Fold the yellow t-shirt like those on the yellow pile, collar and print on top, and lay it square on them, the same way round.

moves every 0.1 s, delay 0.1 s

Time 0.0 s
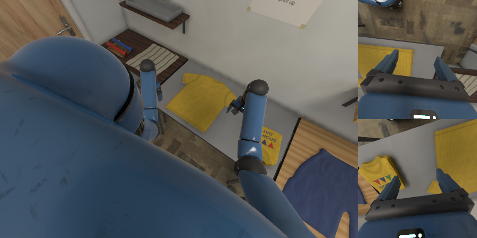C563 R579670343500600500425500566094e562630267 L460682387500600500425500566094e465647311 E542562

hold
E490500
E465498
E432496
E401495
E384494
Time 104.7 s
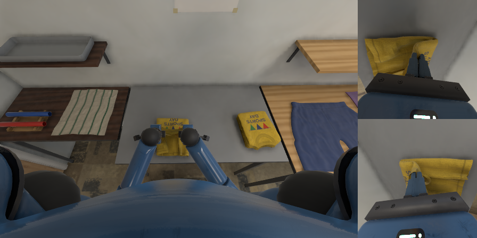C561 R511684331500587550501550413002e558654241 L471685331500587550499450587007e440653230 E500560

R500511488503500501500 L499510488503500500500
R500511488503500501500 L500511488503500500500
R499510489503500500500 L499511489502500500500
R499511489 L499511489502500500500
R500511489502500500500 L500511489503500500500
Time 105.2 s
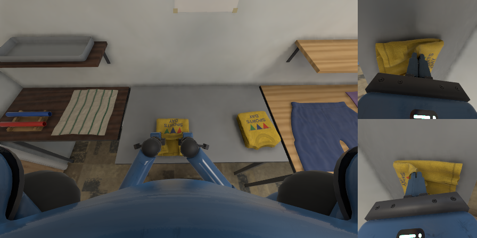C561 R510691325500584554501554416002e564653235 L470690325499584554499446584007e435651222 E500560

R500510490503500500500 L499510489
R500508491 L499508491502500500500
R500505493501500500500 L500505494
R500504496501500500500 L500504496
R500502498 L500502498
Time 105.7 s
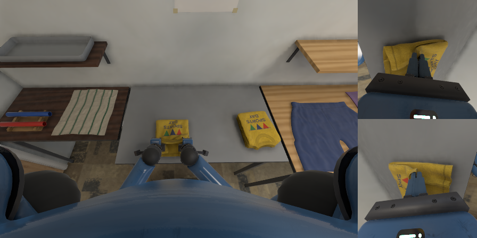C561 R510695321500582557501557418002e568652232 L470695320499582557499443582007e431649218 E500560

hold
hold
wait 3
R500500500 L499500499
hold
L500500500501500500500
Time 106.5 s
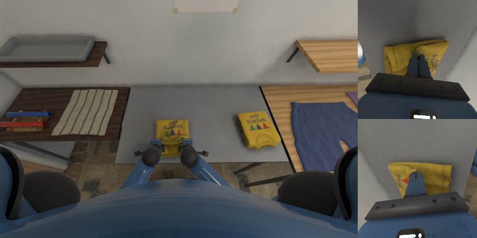C561 R510695320500582557501557418002e569652232 L470695320499582557499443582007e430648217 E500560

hold
L500500499500500500500
hold
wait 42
R500501498 L500501498
R500502496 L500502496499500500500
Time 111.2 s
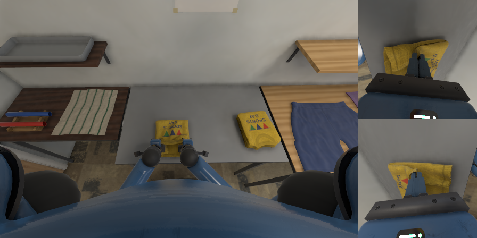C561 R510695320500582557501557418002e569652232 L470695319499582557499443582007e430648217 E500560

R500503495499500500500 L500503495
R500504494 L500504494499500500500
R500504493499500500500 L500504493498500500500
R500504493498500500500 L500504493
R500504494 L500504494499500500500
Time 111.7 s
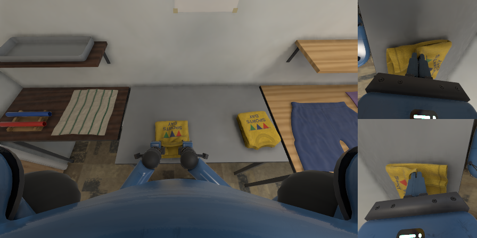C561 R510697317500583555501555417002e570652231 L470697316500583555499445583007e428648216 E500560

R500503495 L500503496499500500500
L500501498
hold
R500500500
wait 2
R500500501 L500500501 B499500500
R501500503 L501500503 B497501500
